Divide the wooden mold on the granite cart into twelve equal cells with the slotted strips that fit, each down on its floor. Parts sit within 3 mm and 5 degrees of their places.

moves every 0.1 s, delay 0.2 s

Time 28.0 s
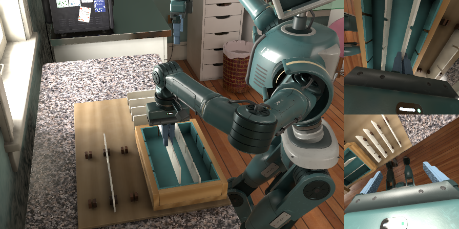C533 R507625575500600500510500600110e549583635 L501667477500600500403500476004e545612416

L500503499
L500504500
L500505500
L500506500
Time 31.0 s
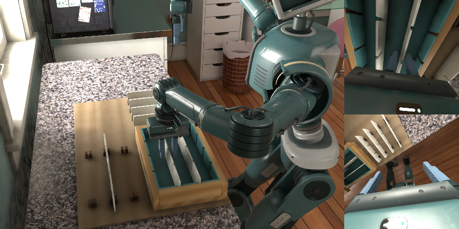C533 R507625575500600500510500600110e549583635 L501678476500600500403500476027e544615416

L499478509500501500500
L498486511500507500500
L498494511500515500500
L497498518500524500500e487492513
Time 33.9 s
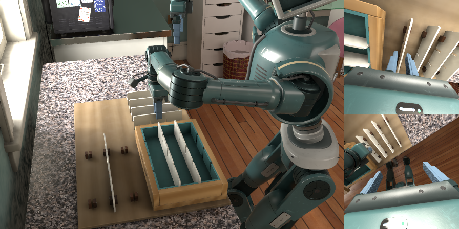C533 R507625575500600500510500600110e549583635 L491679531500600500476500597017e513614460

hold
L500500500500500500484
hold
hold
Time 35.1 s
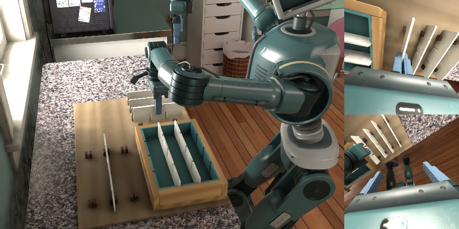C533 R507625575500600500510500600110e549583635 L491672531499600500476499597004e514610459

L511487459e516494463
L513496451
L514500448
L515500447
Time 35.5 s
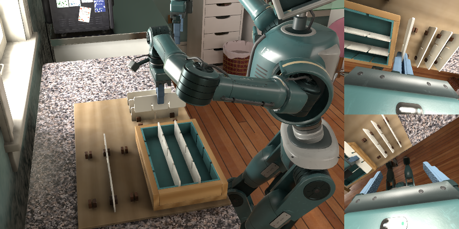C533 R507625575500600500510500600110e549583635 L494659519500600500476499597004e519605448

L515500448
L514500448
L514500447e538511462
L514501448e541511465
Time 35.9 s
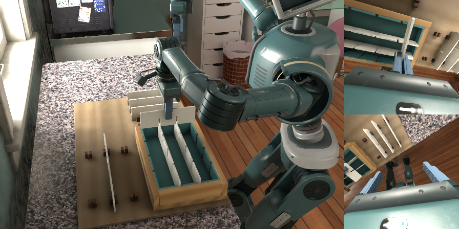C533 R507625575500600500510500600110e549583635 L501659496499600501476499597004e532609427

L514504450
L513507452
L510508461
L507508475
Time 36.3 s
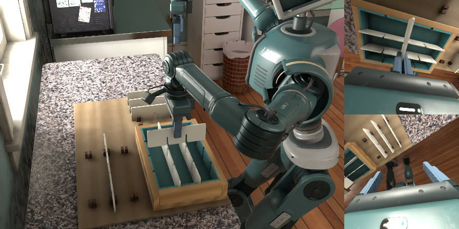C533 R507625575500600500510500600110e549583635 L508660473499600501476499597004e550615412

L503505488
hold
hold
hold
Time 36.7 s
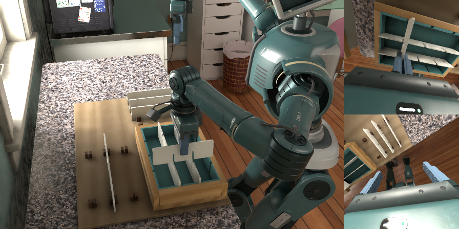C533 R507625575500600500510500600110e549583635 L511663461500600500476500597004e561621406

hold
L500500500
L500501500
L500503500
L500504500
L500505500
L500506500
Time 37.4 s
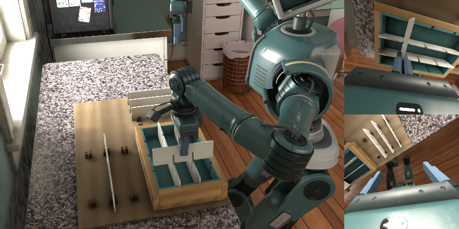C533 R507625575500600500510500600110e549583635 L511663461500600500476500597004e561621406

L500506500
L500505500
L500505500
L500506500500500501500
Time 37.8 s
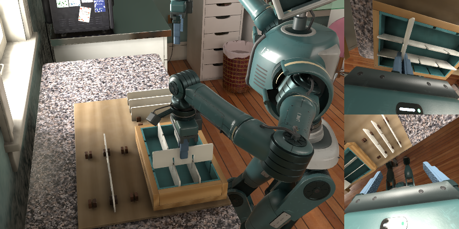C533 R507625575500600500510500600110e549583635 L511666461500600500476500597004e561622406

L500506500
L500505500
L500505500
L500505500
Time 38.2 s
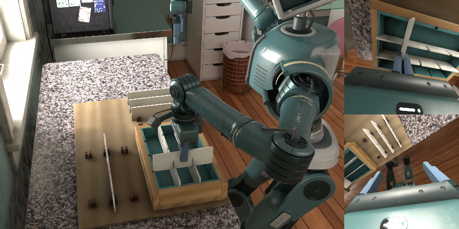C533 R507625575500600500510500600110e549583635 L511668461499600500476500597004e562622406

L500505500
L500506500
L500506500
L500505500
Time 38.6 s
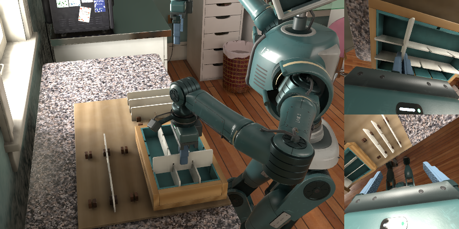C533 R507625575500600500510500600110e549583635 L511671461499600500476500597004e562623406

L500505500
L500506500
L500506500
L501505500
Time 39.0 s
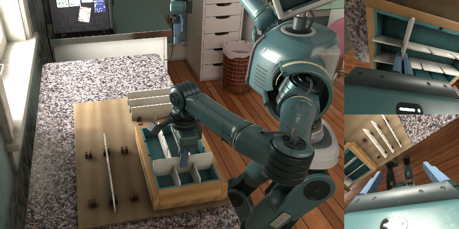C533 R507625575500600500510500600110e549583635 L511673461499600500476500597004e562623406

L501505500
L500506500
L500506500
L500505500
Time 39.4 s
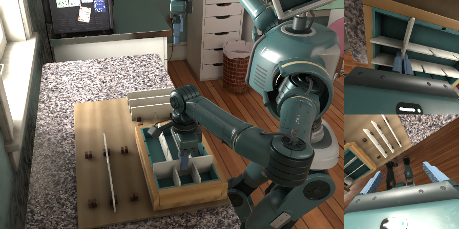C533 R507625575500600500510500600110e549583635 L511676461499600500476500597004e562624406

L500505500
hold
hold
hold
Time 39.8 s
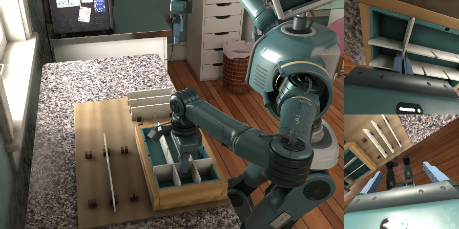C533 R507625575500600500510500600110e549583635 L511678461499600500476500597004e562625406

L500500500
hold
hold
hold
L500500500500500500511
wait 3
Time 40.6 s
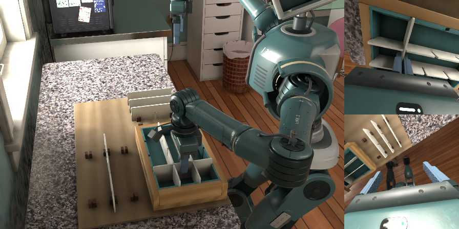C533 R507625575500600500510500600110e549583635 L511678461499600500476500597008e562625406

L500496500500500500514
L500486500
L499477503
L497475510
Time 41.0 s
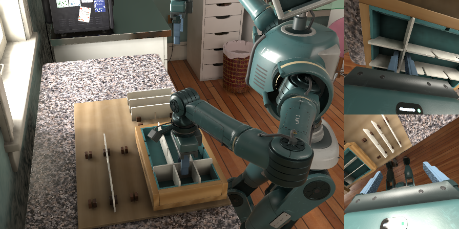C533 R507625575500600500510500600110e549583635 L511677461499600500476500597023e562624406

L494480521
L490490535
L488497546
L487500550e456483531
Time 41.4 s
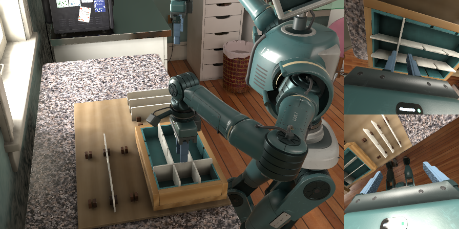C533 R507625574500600500510500600110e549583635 L510668466499600500476500597029e557621408

L487500551e458483535
L487500550
L487500549
L487500550
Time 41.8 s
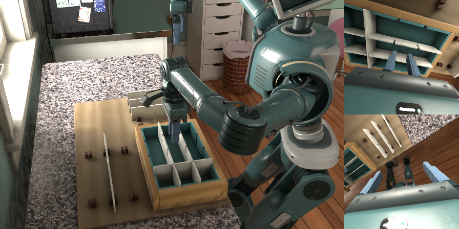C533 R507625575500600500510500600110e549583635 L504667487499600500476500597029e538614420

L487500551
L487500550500500500500e474493547
L487500551e478494547
L486500550e482496547
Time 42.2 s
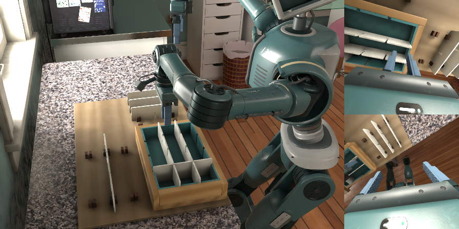C533 R507625575500600500510500600110e549583635 L498667509499600500476500597029e523611438

L486500549
L487500550
L487502550
L487506548
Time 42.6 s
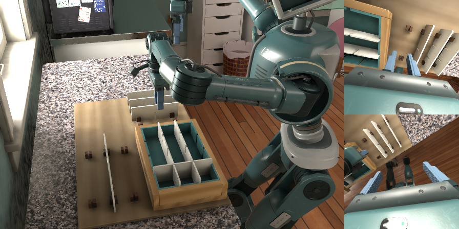C533 R507625575500600500510500600110e549583635 L491667531500600499476501597029e514609460

L488509542
L491510531
L494509519
L497504508
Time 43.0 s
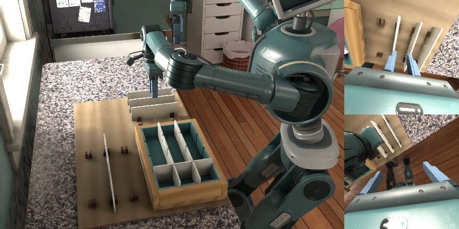C533 R507625575500600500510500600110e549583635 L486669552500600500476501597029e511612482

L499501501
hold
hold
L500511500
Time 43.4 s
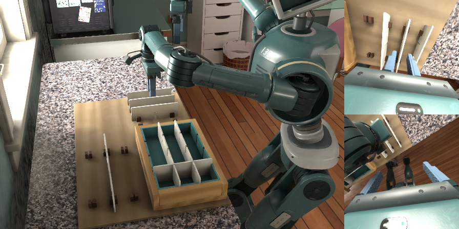C533 R507625575500600500510500600110e549583635 L484671558500600500476500597029e511614488

L500523500500500500488
L500526499
L500522499
L501514499
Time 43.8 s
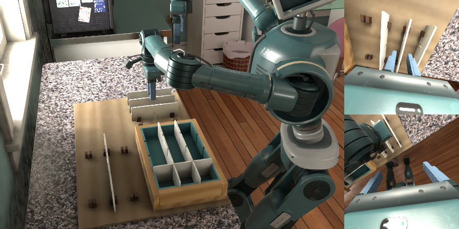C533 R507625575500600500510500600110e549583635 L484676558500600500476500597027e510617487

hold
L500500500
L499499500500500500484
hold
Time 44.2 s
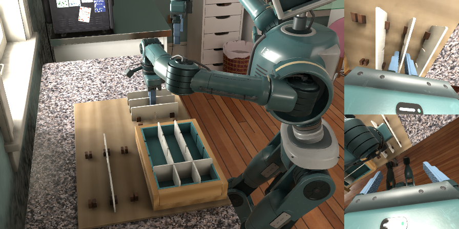C533 R507625575500600500510500600110e549583635 L484683557500600500476500597017e510620487

hold
hold
L501498500
L500488500
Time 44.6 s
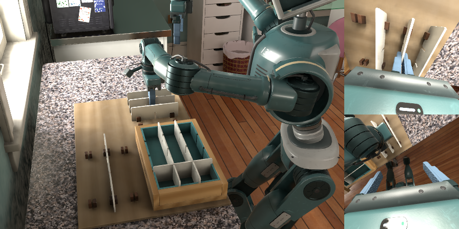C533 R507625575500600500510500600110e549583635 L484682558500600500476500597004e510620487

L500475499
L500462499
L501454497e505474497
L504459486
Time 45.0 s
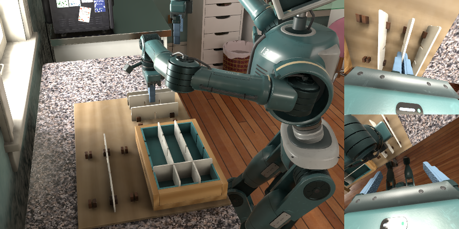C533 R507625575500600500510500600110e549583635 L484677557500600500476500597004e510617487

L507472473
L510485461
L513492453504503499500
L515497448
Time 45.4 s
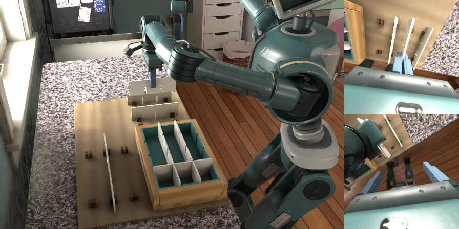C533 R507625573500600498508502600110e550583635 L486661551499600497474503596004e512607482

L514499445
R500500500500500500500 L500500502501501500500
hold
hold
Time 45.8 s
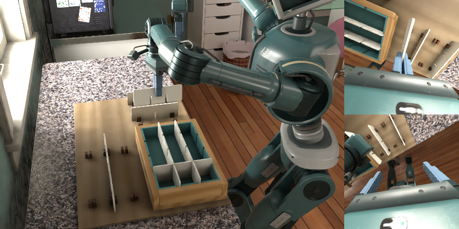C533 R507625574500600496507504600110e549584636 L492659531499599490471509595004e514605464

L501498507
L501498500496497500500
R501501498 L502499500
R503500511500500500500 L504499494497498500500
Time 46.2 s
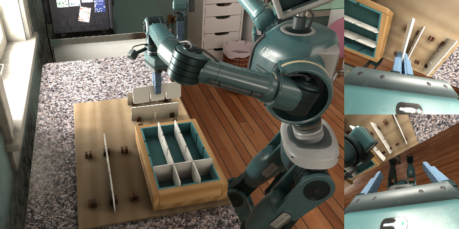C533 R509624570500600493504507600108e549584635 L490659536502599485464515592004e513605473

R507496523501500500500e513501514 L507499483498500500500
R510492537502500500500e521502522 L510499468502502500500
R513489546503500500500e525506527 L512498459504503500500
R514488550503500500500e526510527 L513498456504504499500
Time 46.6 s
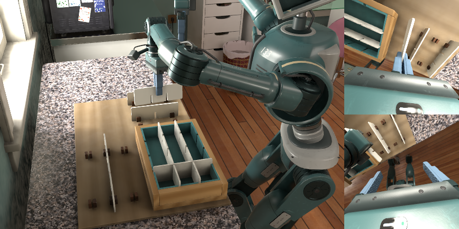C533 R510623574500600494504506600110e552584638 L492659532502598483463517591004e513604470

R514488551503500500500e526511525 L513499456504504499500
R514488552503500500500e526512523 L513499454504503499500
R513489547503500500500e526508518 L514499455504503500500
R510491537e523503511 L514499455504504500500
